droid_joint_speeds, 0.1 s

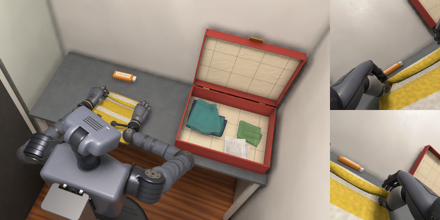R joints 49 20 -89 100 -33 -80 100, 581 1 36, 70 6 -71, 71 -7 70, 27, tips 15 26 124, 21 68 125, 4 68 126, -13 68 121, -27 70 109. L joints 6 35 -22 105 -11 -21 51, 602 217 32, 67 -19 -71, -72 7 -69, 0, tips 12 -41 123, 18 -56 126, 3 -55 125, -13 -49 122, -28 -50 110. Torso joints 653. Base. Camera -316 -331 1484, 54 12 -83, 31 -95 7

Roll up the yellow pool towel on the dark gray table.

[0.01, 0.03, 0.08, 0.24, 0.24, -0.13, -0.24, 0.68, 0.000, 0.000, 0.000, 0.000, 0.000, 0.000, 0.000, 0.000, 0.000, 0.000, 0.000, 0.000, 0.000, 0.000, 0.000, 0.00, 0.00, 0.00, -0.01, 0.00, 0.00, 0.00, 1.00, 0.000, 0.000, 0.000, 0.000, 0.000, 0.000, 0.000, 0.000, 0.000, 0.000, 0.000, 0.000, 0.000, 0.000, 0.000, 0.000, 0.000, 0.000, 0.00]
